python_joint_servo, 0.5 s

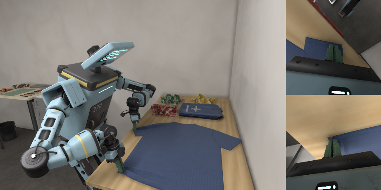R joints 45 61 -42 136 46 -90 60, 372 -286 836, 26 -1 -97, 2 100 -1, 4. L joints 86 40 -93 139 61 -93 130, 278 134 836, 0 0 -100, -52 85 0, 4. Torso joints 436. Base. Camera 754 -949 1448, -33 90 -29, 94 33 -5
right.servo_j([0.777, 1.068, -0.728, 2.371, 0.803, -1.577, 1.039])
right.gripper.move(0.004)
left.servo_j([1.506, 0.693, -1.616, 2.423, 1.068, -1.620, 2.273])
left.gripper.move(0.004)
torso.move(0.436)
base.move(0.000, 0.000, 0.000)

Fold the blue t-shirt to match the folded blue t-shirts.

right.servo_j([0.857, 1.043, -0.697, 2.336, 0.936, -1.658, 1.004])
right.gripper.move(0.001)
left.servo_j([1.611, 0.684, -1.520, 2.436, 1.242, -1.672, 2.183])
left.gripper.move(0.002)
torso.move(0.437)
